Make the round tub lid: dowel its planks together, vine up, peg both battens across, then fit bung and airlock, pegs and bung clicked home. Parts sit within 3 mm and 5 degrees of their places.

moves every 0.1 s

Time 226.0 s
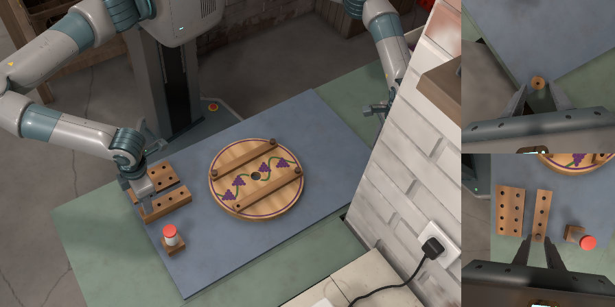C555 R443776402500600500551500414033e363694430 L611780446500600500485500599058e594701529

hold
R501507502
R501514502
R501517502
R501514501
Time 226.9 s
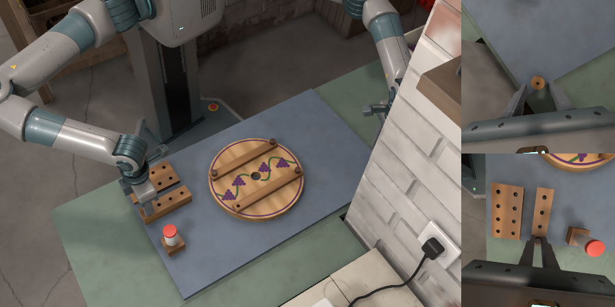C555 R443782403500600500551500414017e364696429 L611780446500600500485500599058e594701529

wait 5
R500497501
R500485501
R500470501e500491501
R501454502e499487502
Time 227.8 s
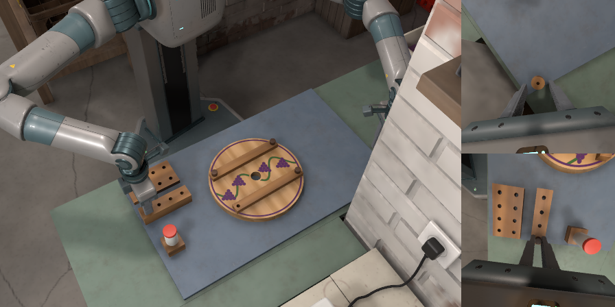C555 R443779402500600500551500414016e363695429 L611780446500600501485500599058e594701529

R503446502e501485501
R512449502e511481496
R524459503
R545474503
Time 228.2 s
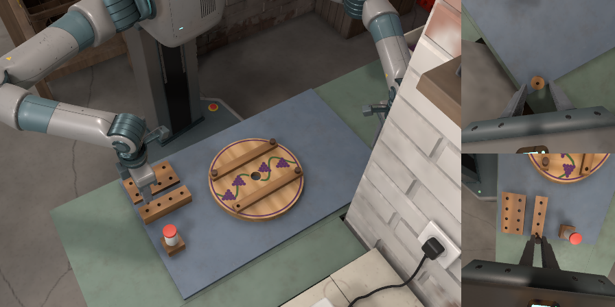C555 R446763403500600500551500414016e365689429 L611780446500600500485500599058e594701529

R563488504
R578496505
R584500506e582479474
R585501506e583482479
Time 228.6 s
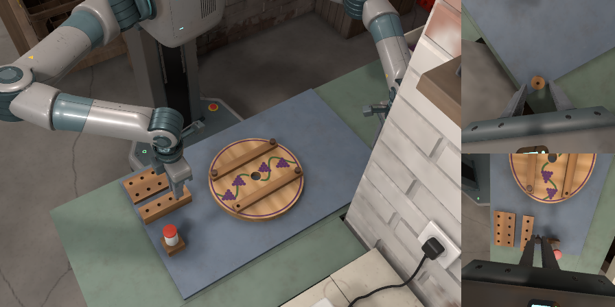C555 R469760403499600500551501414016e387681420 L611780446500600500485500599058e594701529

R581501506e582487484
R574502506e574493489
R567503505e568497493
R554510504e556501496
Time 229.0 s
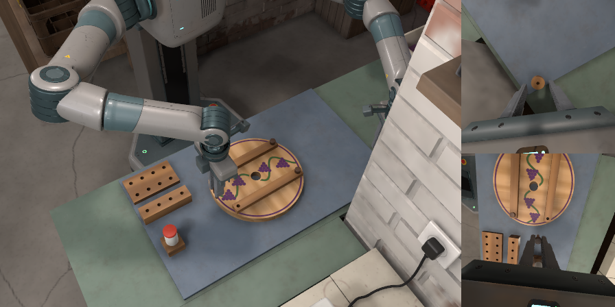C555 R494761405499600500551501414016e411677416 L611780446500600500485500599058e594701529

R542517503e545507497
R526523502
R514525502
R505522501
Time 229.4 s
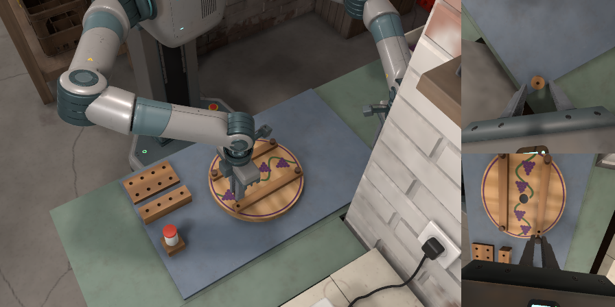C555 R505768405499600500551500414016e423680415 L611780446500600500485500599058e594701529

R501516501
R500509501
hold
hold
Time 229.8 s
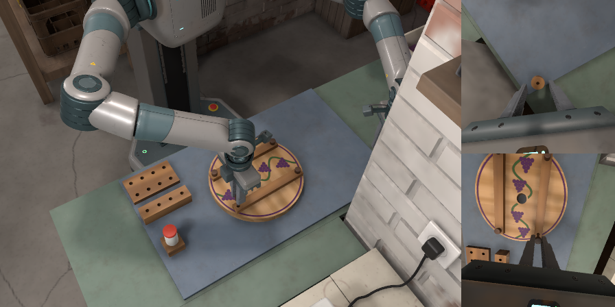C555 R506772405500600500551500414016e424682415 L611780446500600500485500599058e594701529

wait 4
R500499502
R501500502
R501503502
R501506502
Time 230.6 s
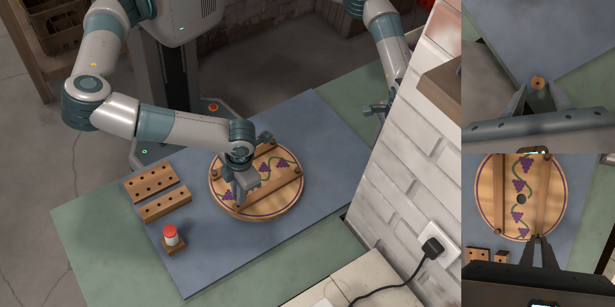C555 R506773405500600500551500414016e424683415 L611780446500600500485500599058e594701529

R500508502
R499510502
R499510502
R499510502
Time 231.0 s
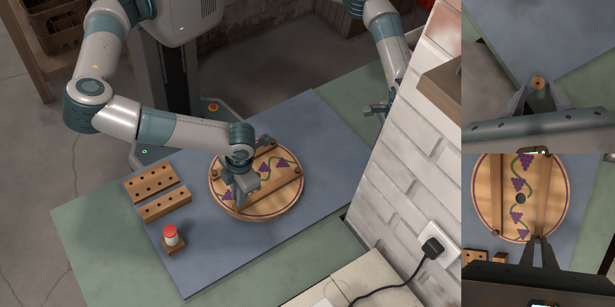C555 R506776406500600500551500414016e424684414 L611780446500600500485500599058e594701529

R498513502
R497518502501499500500
R497522502
R496523503
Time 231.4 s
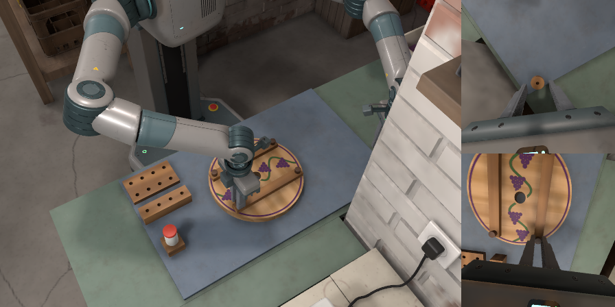C555 R506780406501600500552500414016e424686414 L611780446500600500485500599058e594701529

R496523503501500501500
R496517503
R496514503
hold
